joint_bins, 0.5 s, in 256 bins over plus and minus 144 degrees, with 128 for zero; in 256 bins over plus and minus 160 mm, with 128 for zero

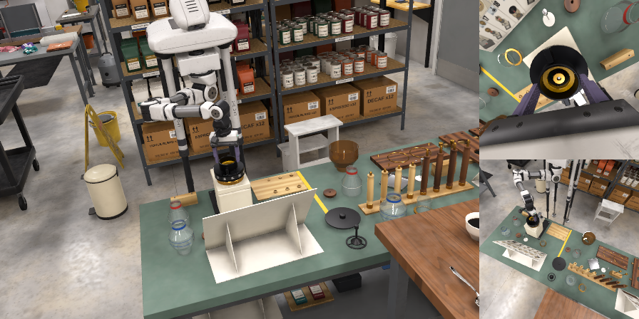R joints 53 96 -82 104 -81 96 -107, 727 -1 272, -1 1 -100, -35 -94 0, 77. Torso joints 690. Base. Camera 2274 -205 1117, -87 14 -48, 23 97 -12

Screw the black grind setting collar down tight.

129 131 126 128 131 125 184 156 128 128 128 128
